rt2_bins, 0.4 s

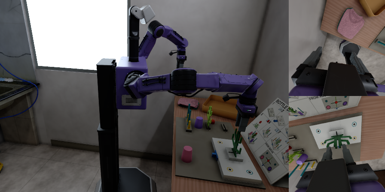R 564 -363 202, 0 0 -100, -20 -98 0, 36. L 428 402 292, 0 0 -100, 0 -100 0, 94. Base. Camera 71 -1102 639, 4 93 -37, 100 -3 3

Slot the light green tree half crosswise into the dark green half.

0 126 207 142 128 128 128 152 128 128 128 128 128 128 0 128 128 128
